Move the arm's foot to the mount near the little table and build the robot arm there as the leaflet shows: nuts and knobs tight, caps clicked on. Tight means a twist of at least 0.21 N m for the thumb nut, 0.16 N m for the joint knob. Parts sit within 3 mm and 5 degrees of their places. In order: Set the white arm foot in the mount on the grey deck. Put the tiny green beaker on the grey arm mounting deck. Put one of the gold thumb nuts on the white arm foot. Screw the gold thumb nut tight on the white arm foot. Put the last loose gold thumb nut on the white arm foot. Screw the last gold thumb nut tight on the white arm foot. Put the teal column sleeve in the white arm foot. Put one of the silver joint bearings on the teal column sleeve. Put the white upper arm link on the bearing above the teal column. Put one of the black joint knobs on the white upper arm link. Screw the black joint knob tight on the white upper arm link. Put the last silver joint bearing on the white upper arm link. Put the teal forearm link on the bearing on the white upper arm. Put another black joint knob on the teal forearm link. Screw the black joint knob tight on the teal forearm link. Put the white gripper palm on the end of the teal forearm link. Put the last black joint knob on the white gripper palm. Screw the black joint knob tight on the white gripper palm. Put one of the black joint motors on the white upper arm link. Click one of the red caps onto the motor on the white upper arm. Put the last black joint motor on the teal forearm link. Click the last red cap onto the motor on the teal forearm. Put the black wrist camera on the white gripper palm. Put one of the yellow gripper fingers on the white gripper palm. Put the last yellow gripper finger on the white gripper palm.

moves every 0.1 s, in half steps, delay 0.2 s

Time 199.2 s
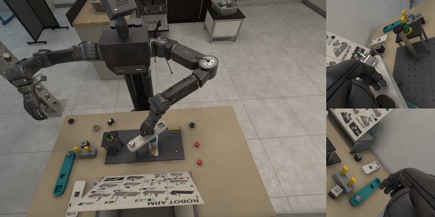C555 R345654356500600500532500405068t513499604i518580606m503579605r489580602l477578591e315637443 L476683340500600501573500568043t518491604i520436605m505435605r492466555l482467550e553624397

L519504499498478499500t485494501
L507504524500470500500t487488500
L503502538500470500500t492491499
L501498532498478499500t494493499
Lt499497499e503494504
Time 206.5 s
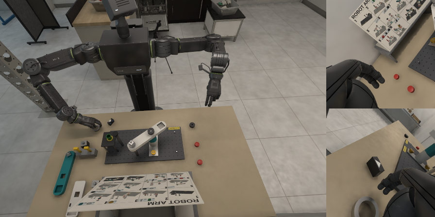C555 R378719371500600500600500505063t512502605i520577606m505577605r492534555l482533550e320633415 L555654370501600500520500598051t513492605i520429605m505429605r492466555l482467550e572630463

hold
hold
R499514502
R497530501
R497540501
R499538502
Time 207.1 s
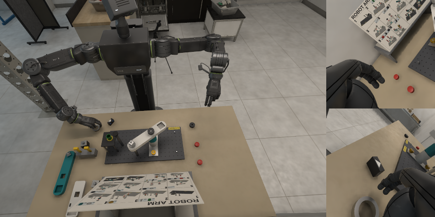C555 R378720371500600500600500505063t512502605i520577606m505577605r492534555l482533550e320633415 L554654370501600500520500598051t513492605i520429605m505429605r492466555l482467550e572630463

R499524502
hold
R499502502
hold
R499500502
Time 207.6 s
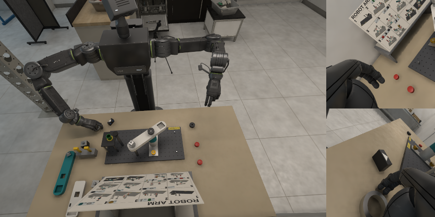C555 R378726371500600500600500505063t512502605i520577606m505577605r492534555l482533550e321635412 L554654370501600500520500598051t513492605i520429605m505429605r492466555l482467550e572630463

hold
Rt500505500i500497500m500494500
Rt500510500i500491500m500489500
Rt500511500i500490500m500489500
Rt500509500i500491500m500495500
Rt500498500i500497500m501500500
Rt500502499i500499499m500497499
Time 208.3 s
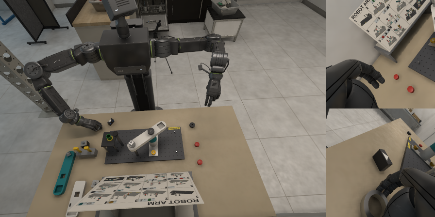C555 R378726371500600500600500505046t513510605i520568606m505567606r492534555l482533550e321635412 L554654370501600500520500598051t513492605i520429605m505429605r492466555l482467550e572630463

Rt501514498i500494499m500492498r500500498l501501498
Rt502525495i499490498m500488497
Rt502528494i499488498m500487496r500500497
Rt502528494i499485498m500485496l500500498
Rr500500498
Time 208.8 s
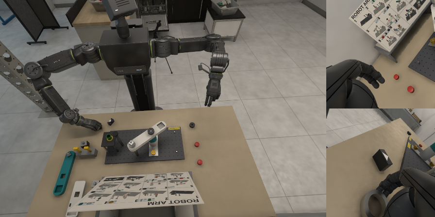C555 R378726371500600500600500505043t513511604i520567605m505566605r492534554l482533548e321635412 L554654370501600500520500598051t513492605i520429605m505429605r492466555l482467550e572630463

Rr500500498l500500498
Rt502527494i498487498r500500498l500500498
Rt502524495i498489498m499488497r500500498
R499496502t502521496i499490498m499490498r500500498l500501498
R500478500t501519497i499491499r500500498
R503456499r500501498l500501498
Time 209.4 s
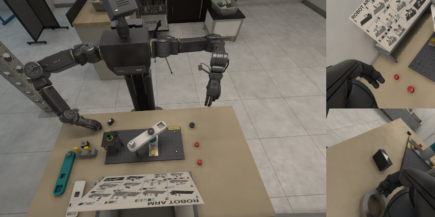C555 R378726371500600500600500505042t513511605i520566605m505565605r492534550l482533545e321635412 L554654370501600500520500598051t513492605i520429605m505429605r492466555l482467550e572630463

R513430493
R525410486502500501500l500501499
R543398475502502501500t501521496r499501499
R560392464502504501500t502523495i499489498m500489497
R574396455500506500500t502524495m500488497
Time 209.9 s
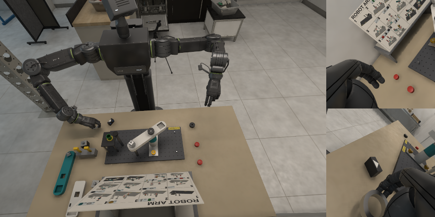C555 R380716370500600500600500505043t513511605i520566606m505565605r492535548l482535543e320632415 L554654370501600500520500598051t513492605i520429605m505429605r492466555l482467550e572630463

R585400448500510500500t502525495i499488498r500501500
R591406444501514498500
R595412440501516498500t501524495
R598418439499518497500t501523495i499489498
R602424436498522499500t501522496m500489497e558456417
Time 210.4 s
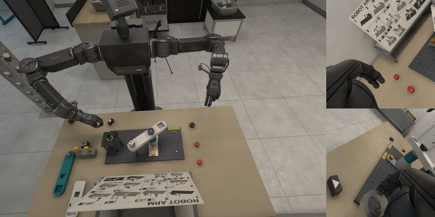C555 R395695360499600501600501499042t513511604i520566605m505565605r491536547l482535543e323627407 L554654370501600500520500598051t513492605i520429605m505429605r492466555l482467550e572630463

R604428435498526499500t501521496e566450418
R607432435498528499500i499490498
R608438433498532499500
R609442431498534499500
R612446430498538499500e599448433
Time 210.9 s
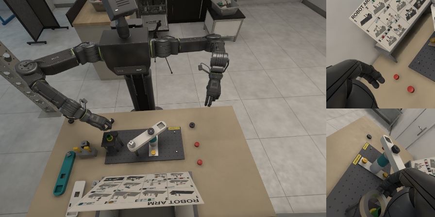C555 R417679346499600501599501483042t513511604i520566605m505565605r491536547l482535543e335619390 L554654370501600500520500598051t513492605i520429605m505429605r492466555l482467550e572630463

R612450430498540499500e607446439
R612460430498542499500e612450446
R606472432496542498500e616458453
R590494441496538498500e604474462
R569518455496530498500e586492471
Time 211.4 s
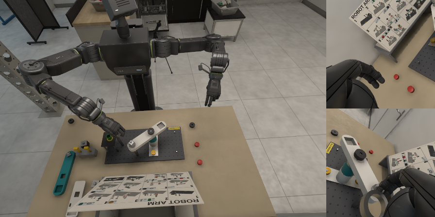C555 R441668331499600502590501457042t513511604i520566605m505565605r491536547l482535543e357608376 L554654370501600500520500598051t513492605i520429605m505429605r492466555l482467550e572630463

R539536473496520498500e556506480
R516544488e532512487
R502534496498504499500
hold
hold
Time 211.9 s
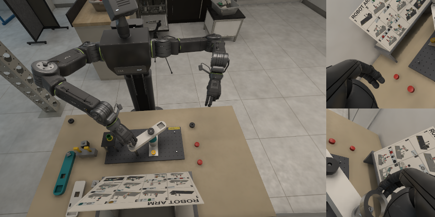C555 R455672323500600501580500440042t513511604i520566605m505565605r491536547l482535543e373606370 L555654370501600500520500598051t513492605i520429605m505429605r492466555l482467550e572630463

hold
hold
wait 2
R495500502
hold
hold
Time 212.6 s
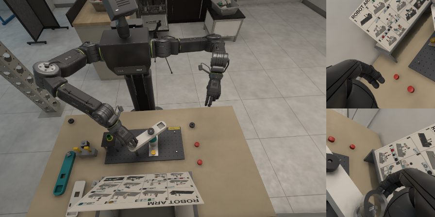C555 R455674322500600500580500440042t513511604i520566605m505565605r491536547l482535543e373606370 L554654370501600500520500598051t513492605i520429605m505429605r492466555l482467550e572630463

hold
hold
R496502503496500503500
R496504503495500504500
R496508503495500504500
R496508503
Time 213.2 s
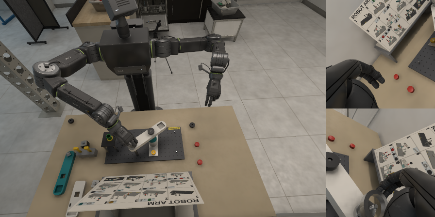C555 R455674322500600500580500440042t513511604i520566605m505565605r491536547l482535543e373606370 L554654370501600500520500598051t513492605i520429605m505429605r492466555l482467550e572630463

R498508504
R498508504
R498510504
R499508502
R499506502
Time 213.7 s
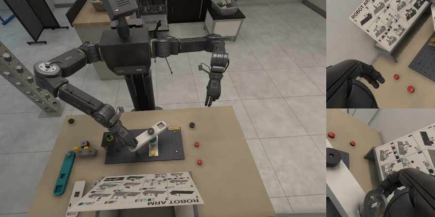C555 R455676322498600498580501440042t513511604i520566605m505565605r491536547l482535543e374606370 L554654370501600500520500598051t513492605i520429605m505429605r492466555l482467550e572630463

hold
hold
hold
R496514503
R496530503
R498538504
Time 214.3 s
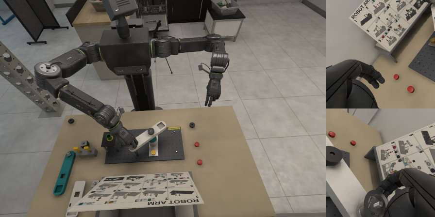C555 R455678322498600498580500440042t513511604i520566605m505565605r491536547l482535543e374607369 L554654370501600500520500598051t513492605i520429605m505429605r492466555l482467550e572630463

R499534502
R499522502
hold
R496502503
hold
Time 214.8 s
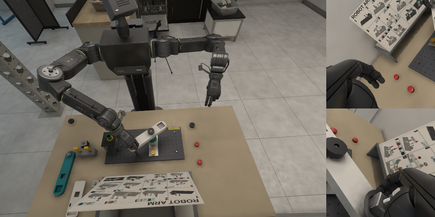C555 R455684322498600498580501440042t513511604i520566605m505565605r491536547l482535543e375610368 L554654370501600500520500598051t513492605i520429605m505429605r492466555l482467550e572630463

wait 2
Rt501511499i499495500m501494499
R497498501t499500500i499500500m500499500
R497496501t500499500i500501500m500501500
R497492501t500499500i500502500m500502500
R498476504t500499500i500502500m500502500
R494460503500502500500t500498500i500503500m500503500e496476507
R479446500501512498500t500493500i500508500m500508500r500500501l500498502
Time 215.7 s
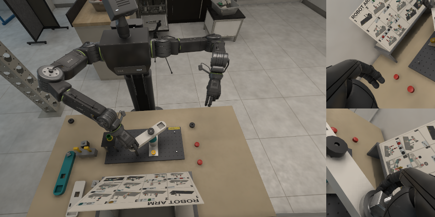C555 R455684322498600498580500440046t513509605i520568605m505567605r491536547l482535543e375611368 L554654370501600500520500598051t513492605i520429605m505429605r492466555l482467550e572630463

R463440496501524498500t500493500i500508500m500509500r500497503l500499502
R447452492502536496500r500498505l501498504
R437468491502542496500r500499503
R430486490504546497500r500500502l500500501
R429498489504546497500r500500502l500500501
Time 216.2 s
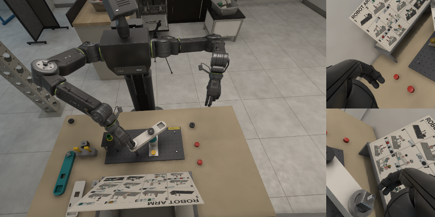C555 R450674321499600499572500431062t512502605i520576605m505576605r492534550l482534545e371604371 L555654370500600500520500598051t513492605i520429605m505429605r492466555l482467550e572630463

R429508489504548497500l500500501e464504513
R429512489502548496500r500500502e460516511
R429518489502548496500t500501500r500500502l500500501e463518510
R427520488500546496500l500500501e468516510
R428522491500546496500l500500501
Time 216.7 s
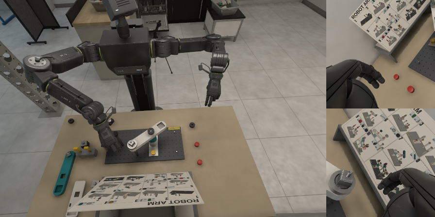C555 R436674319502600501545500411064t512501605i520577605m505577605r492534553l482533548e363602375 L554654370500600500520500598051t513492605i520429605m505429605r492466555l482467550e572630463

R428524491500548496500r500500501l500500501
R428526491502548496500
R429528489500548496500l501500501e469536506
R429530489499546497500e472538506
R428530491499548497500
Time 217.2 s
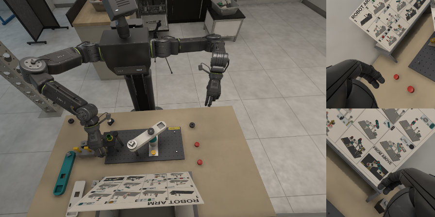C555 R421679316506600501512500401063t513502605i520577605m505577605r492534555l482533549e356606377 L554654370500600500520500598051t513492605i520429605m505429605r492466555l482467550e572630463

R428532491499548497500
R430532492500548496500
R430534490497548496500
R429534489497548496500
R429534489497546496500e493520501
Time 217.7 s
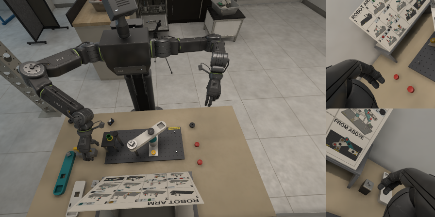C555 R405686313509600498474501404063t513502605i520577605m505577605r492534556l482533550e350614379 L554654370500600500520500598051t513492605i520429605m505429605r492466555l482467550e572630463

R428536491497546496500
R428536491497548496500
R430538492496548498500
R430538492496548498500
R430538490496548498500
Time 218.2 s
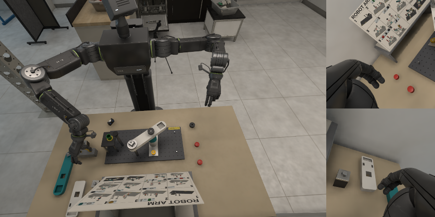C555 R391693310510599494445500416063t513502605i520577605m505577605r492534556l482533550e348618379 L554654370501600500520500598051t513492605i520429605m505429605r492466555l482467550e572630463

R430538490496546498500e505520496
R430538492496546498500
R430538492495548497500
R430540490495548497500
R430542490496548500500
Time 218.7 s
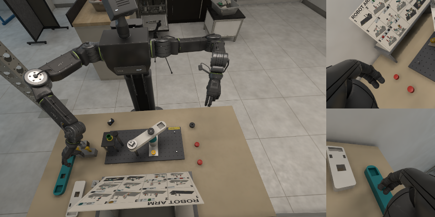C555 R377701307509599488420500440063t513502605i520577605m505577605r492534556l482533550e348623379 L554654370501600500520500598051t513492605i520429605m505429605r492466555l482467550e572630463

R430542490496548500500
R432542491496548500500
R432540491494546499500
R436538493496544500500e524536488
R444534495496538500500e525532486
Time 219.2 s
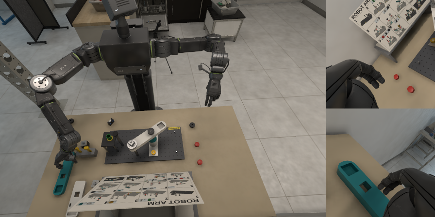C555 R362710305505598483404500472063t513502605i520577605m505577605r492534556l482533550e350630377 L554654370501600500520500598051t513492605i520429605m505429605r492466555l482467550e572630463

R462524498497526501500e522522489
hold
R493502501
hold
hold
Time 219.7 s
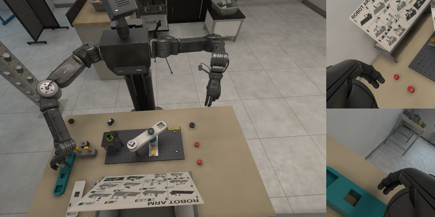C555 R352717303501598480400500496063t513502605i520577605m505577605r492534556l482533550e354636375 L554654370501600500520500598051t513492605i520429605m505429605r492466555l482467550e572630463

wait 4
R502498501
hold
hold
R499500502
hold
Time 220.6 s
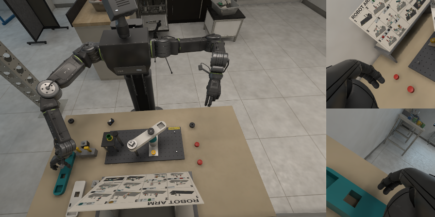C555 R352717303501598479400500496063t513502605i520577605m505577605r492534556l482533550e354636375 L554654370501600500520500598051t513492605i520429605m505429605r492466555l482467550e572630463

hold
Rt500499500i500501500
Rt500497500i499504500m500502500r500499504l500499501
Rt500493500i499508500m500506500r499501521l501497511
Rt500490499i498507500m499510500r497523542l499508532
Rt500491499i498508499m498510500r498551541l494535539
Rr499550524l493553525
Rr500530506l495544506
